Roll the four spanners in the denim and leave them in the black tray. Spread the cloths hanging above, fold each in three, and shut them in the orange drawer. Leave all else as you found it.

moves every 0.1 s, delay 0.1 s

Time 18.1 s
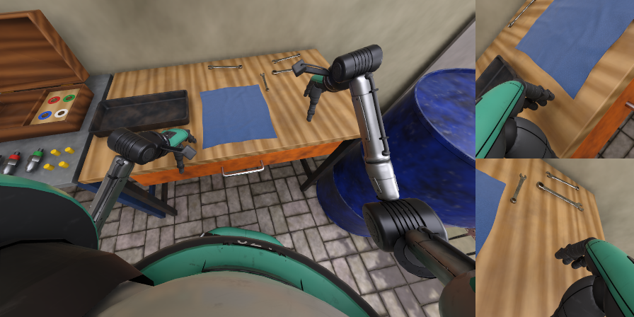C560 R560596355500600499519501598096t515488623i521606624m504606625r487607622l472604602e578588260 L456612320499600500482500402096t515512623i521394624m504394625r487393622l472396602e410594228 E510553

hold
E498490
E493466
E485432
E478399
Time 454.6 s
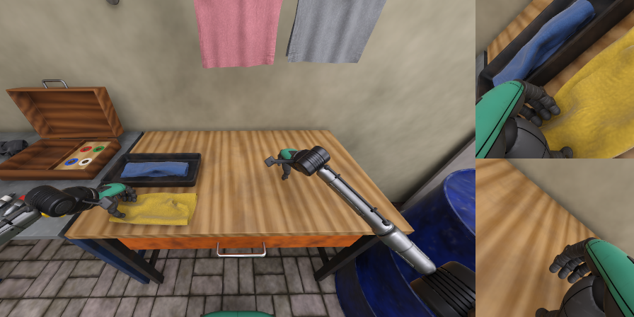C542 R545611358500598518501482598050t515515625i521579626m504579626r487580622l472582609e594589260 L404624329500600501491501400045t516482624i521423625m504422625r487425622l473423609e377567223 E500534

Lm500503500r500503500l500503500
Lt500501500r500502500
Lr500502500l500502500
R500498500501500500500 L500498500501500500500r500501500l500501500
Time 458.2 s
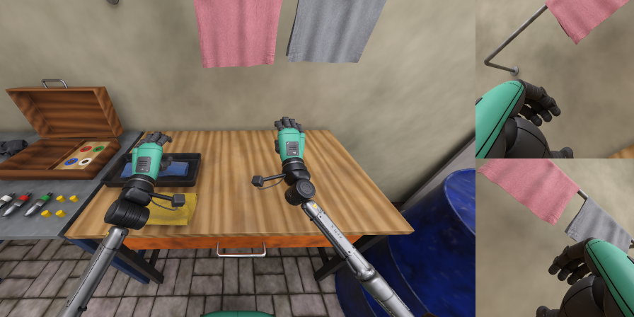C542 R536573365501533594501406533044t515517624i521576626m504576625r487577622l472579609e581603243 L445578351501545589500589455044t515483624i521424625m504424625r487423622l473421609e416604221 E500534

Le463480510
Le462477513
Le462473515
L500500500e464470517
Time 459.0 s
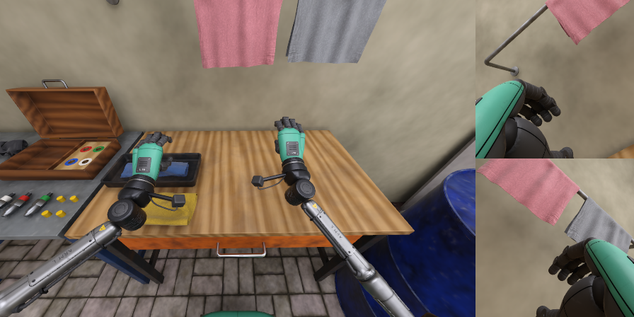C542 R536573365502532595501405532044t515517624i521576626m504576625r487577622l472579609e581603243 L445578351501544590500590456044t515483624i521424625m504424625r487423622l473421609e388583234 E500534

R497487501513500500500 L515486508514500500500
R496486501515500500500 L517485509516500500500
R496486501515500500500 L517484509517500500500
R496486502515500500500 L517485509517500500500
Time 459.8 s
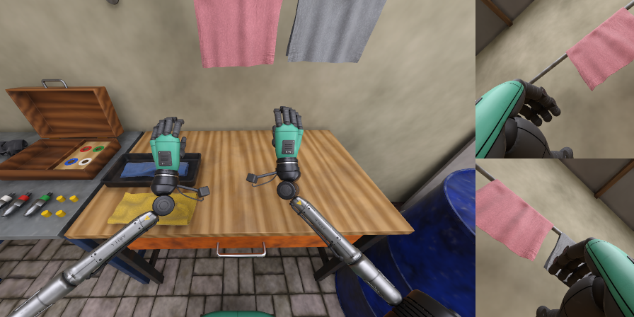C542 R533560366502493600500400493044t515517624i521576626m504576625r487577622l472579609e581601251 L458565358501501600500600499044t515483624i521424625m504424625r487423622l473421609e400593245 E500534

R497486502515500500500 L515485508517500500500
R496486502515500500500 L514485508517500500500
R496486502515500500500 L513486508517500500500
R497486502514500500500 L512486508516500500500
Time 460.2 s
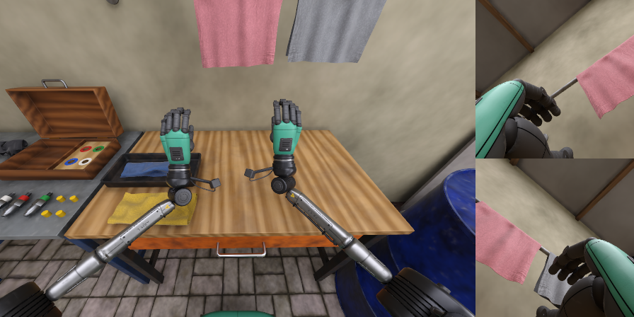C542 R532554366501471596500404471044t515517624i521576626m504576625r487577622l472579609e581597259 L464558362500477597500597523044t515483624i521424625m504424625r487423622l473421609e408594255 E500534

R497486502514500500500 L512486508516500500500e515492528
R497486502515500500500 L511486508517500500500
R497487502515500500500 L510486508517500501500
R497487502515500500500 L510487508516500500500
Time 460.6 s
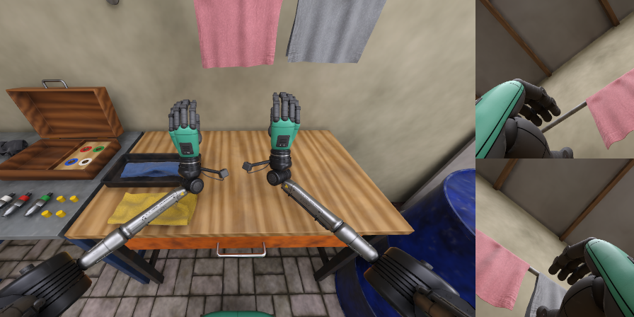C542 R531548367501451587500413451044t515517624i521576626m504576625r487577622l472579609e578593267 L469551365500454589500589546044t515483624i521424625m504424625r487423622l473421609e415592266 E500534

R497487502514500500500 L509487507516500500500
R498487502513500500500 L508488506515500500500
R498490501511500500500 L507490505512500500500
R498492500509500500500 L505491504510500500500
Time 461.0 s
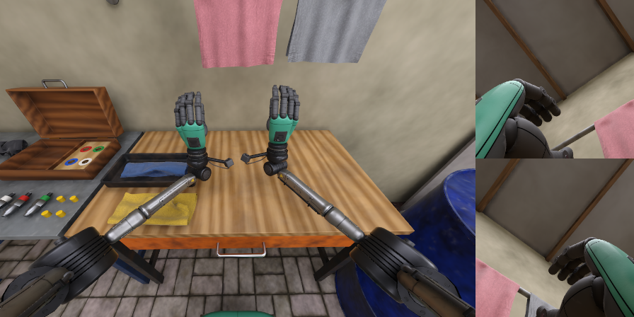C542 R529542367501435576499424435044t515517624i521576626m504576625r487577622l472579609e573589275 L472545367500435576500576565044t515483624i521424625m504424625r487423622l473421609e424588276 E500534

R499494500506500500500 L503494503507500500500
L501497501
hold
hold
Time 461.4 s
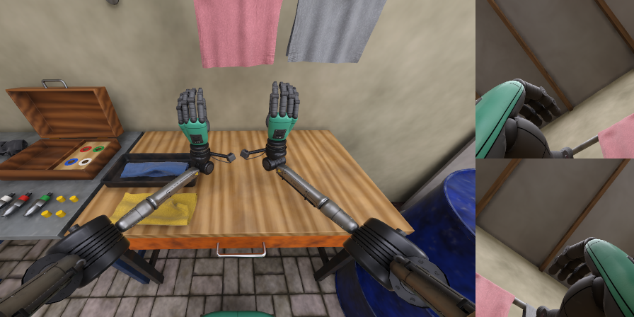C542 R529540367501429571499429429044t515517624i521576626m504576625r487577622l472579609e570586278 L474543368500429570500570571044t515483624i521424625m504424625r487423622l473421609e429585281 E500534

hold
B502500500
B507500500
B514500500
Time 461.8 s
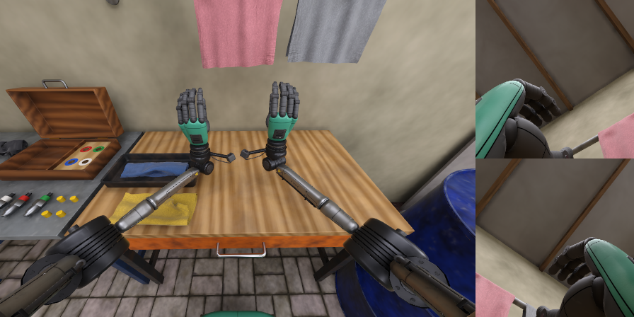C541 R529540367501429571499429429044t515517624i521576626m504576625r487577622l472579609e570586278 L473543368500429571500571571044t515483624i521424625m504424625r487423622l473421609e429585281 E500534

B522500500
B528500501
B533500501
B535500501
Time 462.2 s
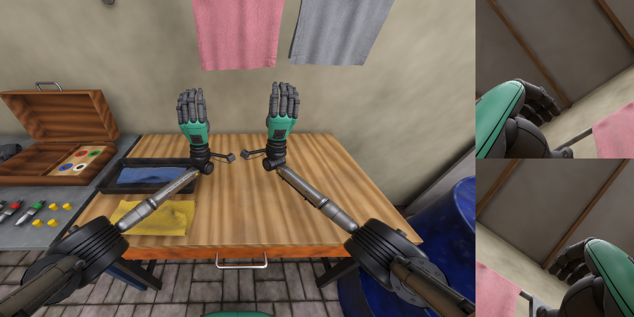C542 R529540367501430571499429430044t515517624i521576626m504576625r487577622l472579609e570586277 L473543368500429571500571571044t515483624i521424625m504424625r487423622l473421609e429585279 E500534

B535500500
B532500501
B528500501
B522500501
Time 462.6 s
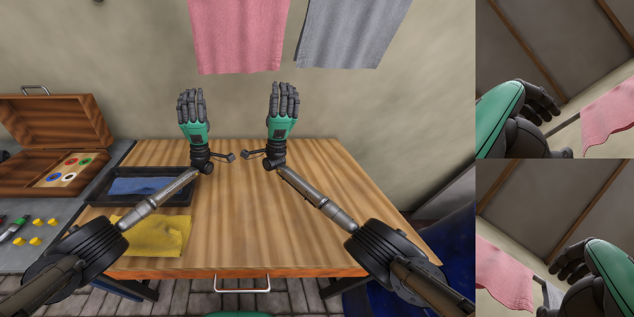C542 R529541367501430571499429430044t515517624i521576626m504576625r487577622l472579609e570586276 L473544368500429571500571571044t515483624i521424625m504424625r487423622l473421609e429585279 E500534

B515500500
hold
hold
hold
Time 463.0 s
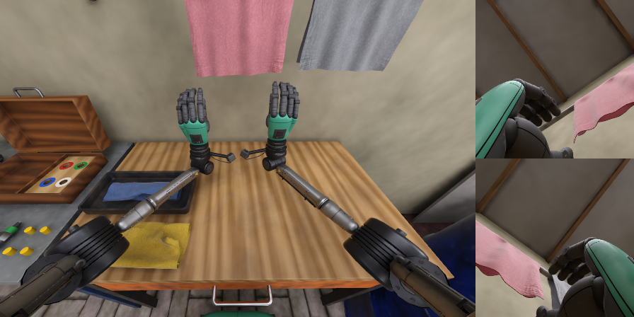C542 R529541367501430571499429430044t515517624i521576626m504576625r487577622l472579609e570586278 L473544368500429571500571571044t515483624i521424625m504424625r487423622l473421609e429585280 E500534

hold
hold
hold
hold
